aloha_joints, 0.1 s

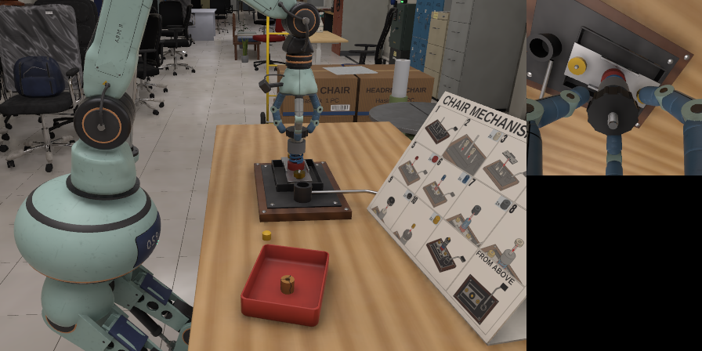R joints -17 3 109 -3 58 -79, 381 121 990, 0 1 -100, -14 99 1, 59, tips 0 -38 146, 32 19 146, -32 19 146. Torso joints 194. Base. Camera 454 -907 1304, -14 91 -39, 99 15 0
[-0.305, 0.059, 1.900, -0.053, 1.009, -1.383, 0.41, 0.000, -0.038, 0.146, 0.032, 0.019, 0.146, -0.032, 0.019, 0.146, 0.194, 0.000, 0.000, 0.000]

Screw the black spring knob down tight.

[-0.306, 0.061, 1.897, -0.055, 1.014, -1.862, 0.41, 0.000, -0.038, 0.146, 0.033, 0.018, 0.146, -0.032, 0.019, 0.146, 0.194, 0.000, 0.000, 0.000]
